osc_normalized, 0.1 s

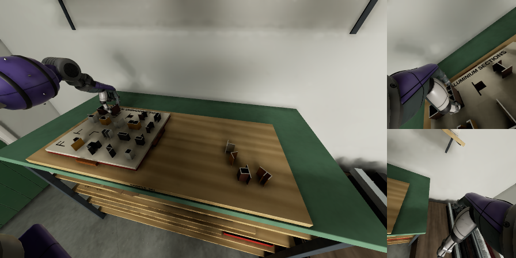R 369 -340 365, 0 0 -100, 97 -26 0, 96, tips 15 -12 123, 21 106 124, 4 106 125, -13 107 122. L 486 614 79, 1 0 -100, -97 -26 -1, 27, tips 16 -18 124, 15 -76 125, 6 -44 67, -10 -41 59. Base. Head 27 40. Camera 184 39 391, 68 35 -64, 45 -89 0

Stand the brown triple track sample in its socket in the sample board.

[0.000, 0.000, 0.000, 0.000, 0.000, 0.000, -1.00, 0.000, 0.000, 0.000, 0.000, 0.000, 0.000, 0.000, 0.000, 0.000, 0.000, 0.000, 0.000, 0.000, 0.000, 0.000, 0.000, 0.000, 0.000, 0.75, 0.000, 0.000, 0.000, 0.000, 0.000, 0.000, 0.000, 0.000, 0.000, 0.000, 0.000, 0.000, 0.000, 0.000, 0.000, 0.000, 0.000]
